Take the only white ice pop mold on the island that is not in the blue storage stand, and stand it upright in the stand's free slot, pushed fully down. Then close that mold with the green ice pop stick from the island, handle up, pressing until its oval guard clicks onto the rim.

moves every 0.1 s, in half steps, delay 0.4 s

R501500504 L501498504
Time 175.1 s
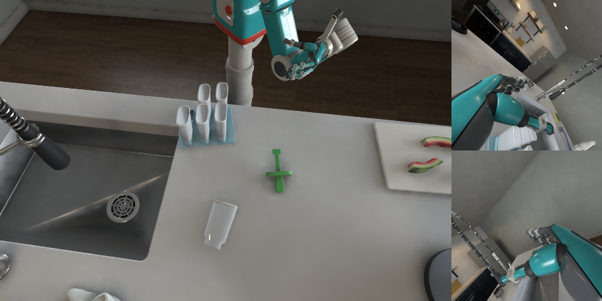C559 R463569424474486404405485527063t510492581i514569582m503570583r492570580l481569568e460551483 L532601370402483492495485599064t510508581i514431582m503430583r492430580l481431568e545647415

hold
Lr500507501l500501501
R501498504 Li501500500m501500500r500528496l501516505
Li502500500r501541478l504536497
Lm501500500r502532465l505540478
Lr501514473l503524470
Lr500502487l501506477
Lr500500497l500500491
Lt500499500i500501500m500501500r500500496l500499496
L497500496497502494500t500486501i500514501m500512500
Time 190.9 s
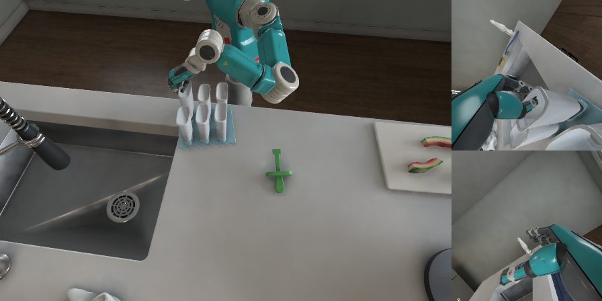C559 R434596429440487421422486561063t510492581i514569582m503570583r492570580l481569568e449583486 L467642383494599489600506503000t511473581i516465583m504463582r494473539l486473536e533633382

L501508504
L501510504
L501510504
L501508504
L501508504
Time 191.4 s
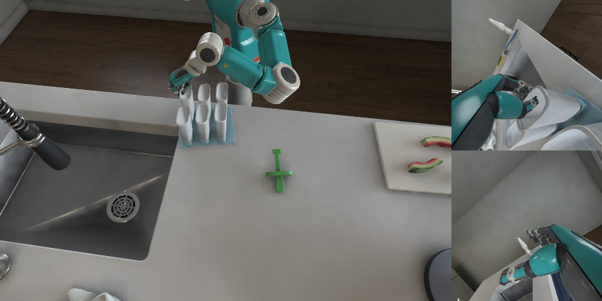C559 R434596429440487421422486561063t510492581i514569582m503570583r492570580l481569568e449583486 L467644382495599489600505503000t511473581i516465583m504464582r494473539l486473536e533634382

L500506502
L500504502
hold
hold
Lt501496499i499503499m500501500
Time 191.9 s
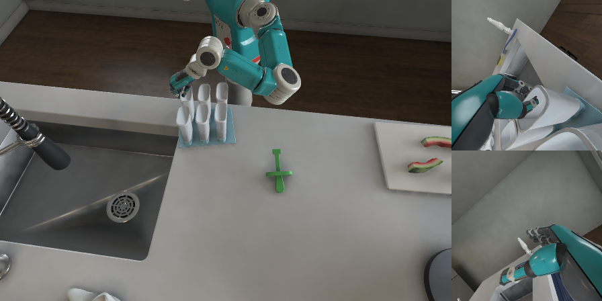C559 R434596429440487421422486561063t510492581i514569582m503570583r492570580l481569568e449583486 L467647383495599489600505503000t512473581i516465583m504464582r494473539l486473536e534635382

Lt500499500i500501500
Lt500501500i500499500m500499500
Lt500503500i500497500m500497500
Lt500504500i500495500m500495500
Li500496500
Lt500503500i500496500m500497500r500500501l500501501
Lt499503501m500498500r500501502l500501502
Lr500501502l500501503
Li500499500r500501502
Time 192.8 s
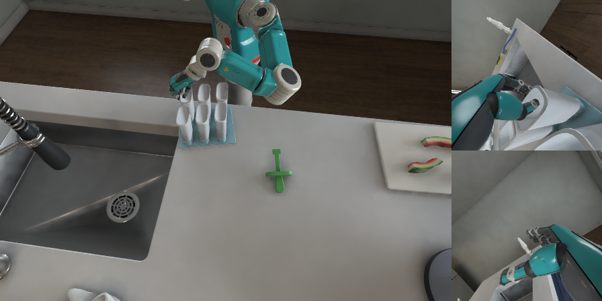C559 R434596429440487421422486561063t510492581i514569582m503570583r492570580l481569568e449583486 L467648382495599489600505503004t511476581i516462583m505461583r494473539l486473536e534635382

hold
Lr500500502
hold
Lr500499501
L503488504t500501500
L503468504
L510450497
L524440483498500500500
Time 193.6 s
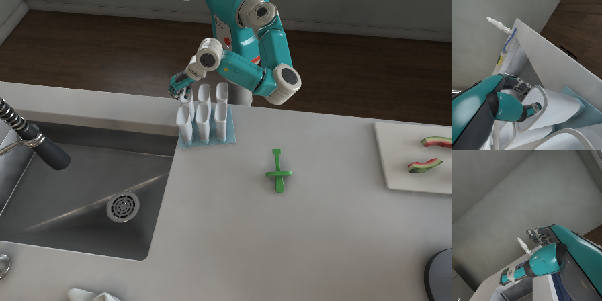C559 R434596429440487421422486561063t510492581i514569582m503570583r492570580l481569568e449583486 L467647382495599489600505503013t510480582i516458583m505458583r494474543l486474539e534635382

L544444466494498499500
L562458451490498497500
L573470442490500497500
L576476437490500497500
R501500504 L576482437490498497500
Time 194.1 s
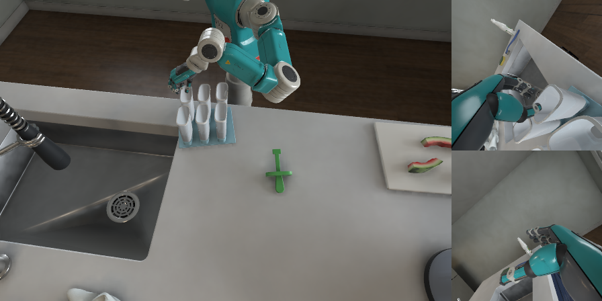C559 R434596429440487421422486561063t510492581i514569582m503570583r492570580l481569568e449583486 L469638381495599488600506503013t510481582i516458583m505458583r494473544l486474539e534632382

L576490437490498497500
L578496437490500497500
L578502437492500497500
L578506437492498497500
L578506437492498499500
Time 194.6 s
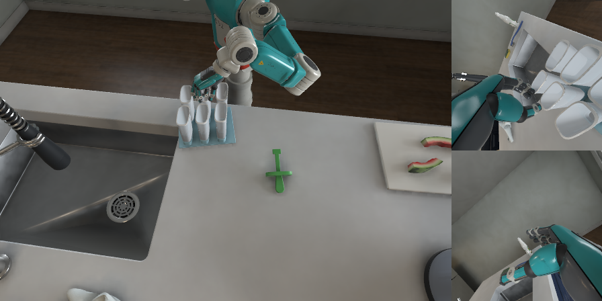C559 R434596429440487421422486561063t510492581i514569582m503570583r492570580l481569568e449583486 L487631364497598480600504504014t510481582i516458583m505458583r494473544l486474539e546627385

L578506437492500497500
L576510437490500497500
L573520440490500497500
L569534444492500497500
L560554452492500497500
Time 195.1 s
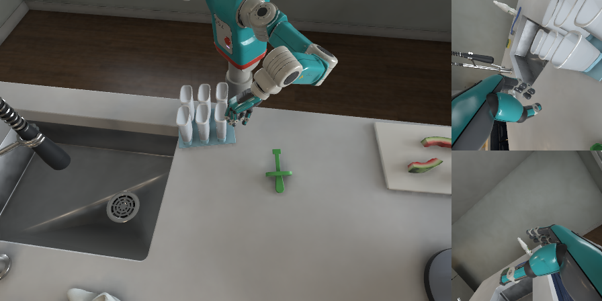C559 R434596429440487421422486561063t510492581i514569582m503570583r492570580l481569568e449583486 L508631346498596472600503505014t510481582i516458583m505458583r494473544l486474539e555624389

L548576463492500497500
L535580475492498497500
L526574484494498497500
L517560492494498499500
L512546496
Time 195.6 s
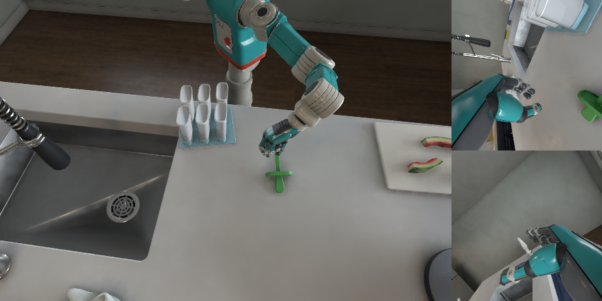C559 R434596429440487421422486561063t510492581i514569582m503570583r492570580l481569568e449583486 L526639330500594465600502504014t510481582i516458583m505458583r494473544l486474539e553625388

L508528501
L503512504
hold
hold
hold
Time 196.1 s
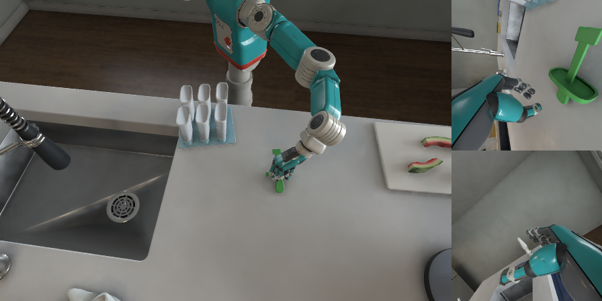C559 R434596429440487421422486561063t510492581i514569582m503570583r492570580l481569568e449583486 L533657324502592460600500505014t510481582i516458583m505458583r494473544l486474539e555627389

hold
hold
L499500508
hold
L501498508
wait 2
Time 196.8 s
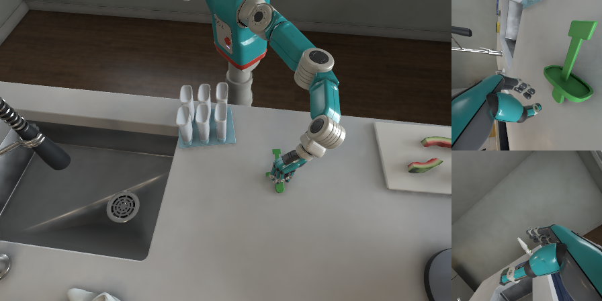C559 R434596429440487421422486561063t510492581i514569582m503570583r492570580l481569568e449583486 L534658324502592460600500505014t510481582i516458583m505458583r494473544l486474539e554627389

hold
Lt500502500i500496501m499502498
Lt499511501i498487502m499510491
Lt500520501i497479501m499513479
Lt500523499i497479498m500509474
Li496486497m500503478
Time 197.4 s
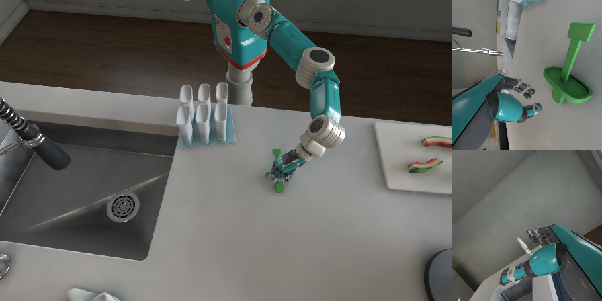C559 R434596429440487421422486561063t510492581i514569582m503570583r492570580l481569568e449583486 L533658324502592460600500505014t510481582i516458583m505458583r494473544l486474539e555627389

Lt500508498i497494498m501500489
Lm501500495
hold
L499500506t500494501i499505501m500500499
L499506506t500486501i500512501
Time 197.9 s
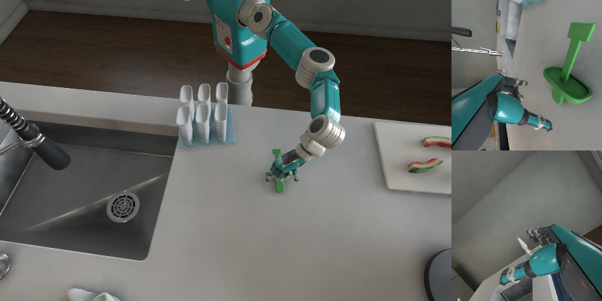C559 R434596429440487421422486561063t510492581i514569582m503570583r492570580l481569568e449583486 L533658324502592460600500505044t510506582i511432582m504471552r494473544l486474539e555627389

L501514506498500498500i500513500
L501522506t500492500i500508500
L501528506t500501500i500499500
L501532506t500500499i500503500
L501532504
L501526506t500497500
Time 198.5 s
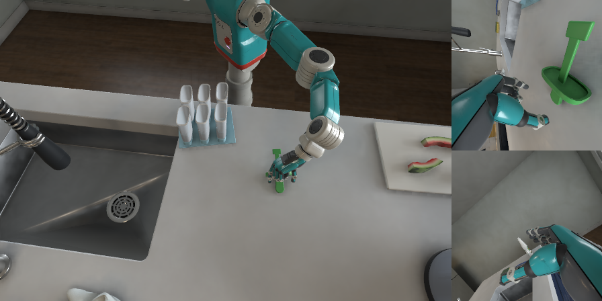C559 R434596429440487421422486561063t510492581i514569582m503570583r492570580l481569568e449583486 L533660324502591460600500505029t510496583i510442583m504471549r494473544l486474539e555627389

L501520506t500498500i500502500
L501514506t500498500i500502500m500500499r500500499
L501510506t500498500
Li500499500m500501500r499500500
Lm500500501r500500501
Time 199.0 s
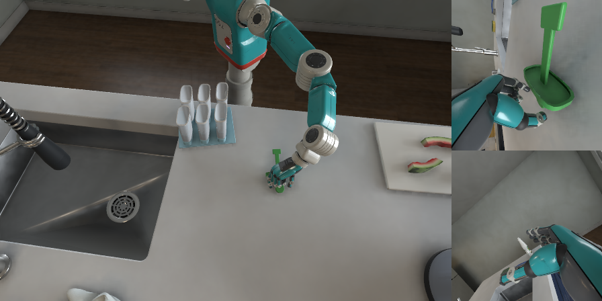C559 R434596429440487421422486561063t510492581i514569582m503570583r492570580l481569568e449583486 L533668324502591459600500505025t510494582i510447583m504471549r494473544l486474539e555629389

hold
Lt500495500i500505500
Li500505500
Lt500495500i500505500
Lt500496500i500505500
Lt500496500i500505500
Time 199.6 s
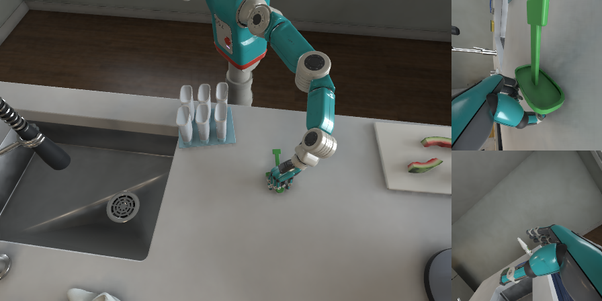C559 R434596429440487421422486561063t510492581i514569582m503570583r492570580l481569568e449583486 L533670324502591459600500505022t510491582i510447583m504471549r494473544l486474539e554630388

Lt500496500i500505500
Lt500498499i500502499m500500499r500500499
hold
hold
Lt500499500
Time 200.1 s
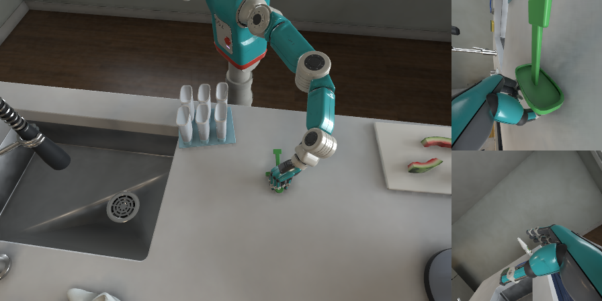C559 R434596429440487421422486561063t510492581i514569582m503570583r492570580l481569568e449583486 L533670324502591459600500505013t510485582i510454583m504471549r494473544l486474539e554630388

hold
Lt500498500m500500499
hold
L501496506
L499484506498502500500
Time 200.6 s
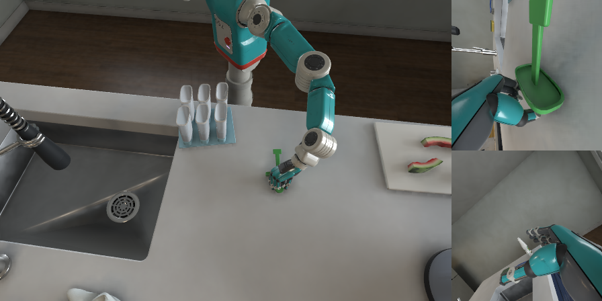C559 R434596429440487421422486561063t510492581i514569582m503570583r492570580l481569568e449583486 L533670324502591459600500505013t510486582i510454582m504471548r494473543l486474539e554630388

L499468508
L499450510
L501436510
L499428510
L499426508
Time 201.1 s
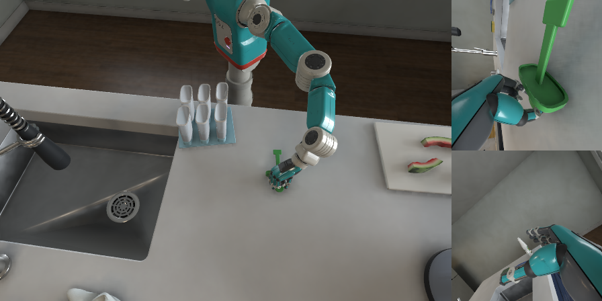C559 R434596429440487421422486561063t510492581i514569582m503570583r492570580l481569568e449583486 L533668324502591459600500505013t510485582i510454582m504471548r494473543l486474539e555629389

L499432508
L501444508
L499458508i500501500
L499470508
L501484508
